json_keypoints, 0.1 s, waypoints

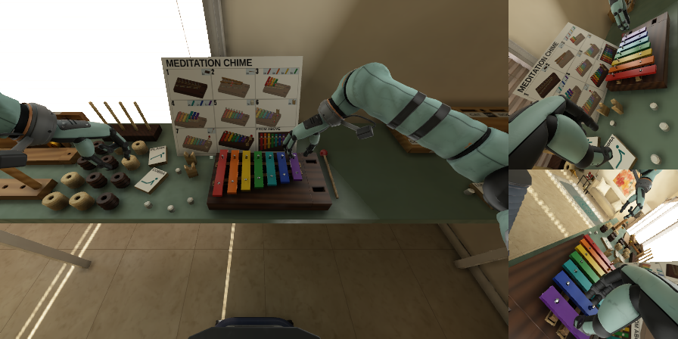R 572 -120 889, 3 0 -100, -3 100 0, 27, tips 13 19 105, 17 59 106, 4 59 105. L 492 302 949, 0 0 -100, -82 58 0, 17, tips 12 -19 105, 12 -60 106, 5 -37 62. Base. Head 0 34. Camera 227 1 1233, 64 0 -77, 0 -100 0
{"right": {"points": [568.7, -120.5, 1009.3, 573.2, -143.6, 889.3, 571.8, -97.0, 889.4], "thumb": [13.0, 19.5, 104.7], "index": [17.3, 58.9, 105.6], "middle": [3.8, 58.5, 104.9]}, "left": {"points": [492.0, 301.8, 1069.3, 476.9, 312.3, 949.4, 506.7, 291.2, 949.3], "thumb": [12.3, -19.0, 104.8], "index": [12.4, -59.6, 105.8], "middle": [5.5, -36.7, 62.0]}, "base": [0.0, 0.0, 0.000], "head": [0.001, 0.590]}

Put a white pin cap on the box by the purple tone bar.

{"right": {"points": [568.5, -120.5, 1009.0, 573.2, -144.0, 889.1, 571.6, -96.7, 889.1], "thumb": [13.0, 18.8, 104.8], "index": [17.3, 60.9, 105.5], "middle": [3.8, 57.6, 104.8]}, "left": {"points": [491.8, 301.0, 1069.6, 476.5, 312.2, 949.6, 507.0, 290.4, 949.5], "thumb": [12.4, -18.7, 104.9], "index": [12.3, -59.3, 105.8], "middle": [5.4, -37.2, 60.7]}, "base": [-0.3, -0.6, 0.000], "head": [0.002, 0.589]}
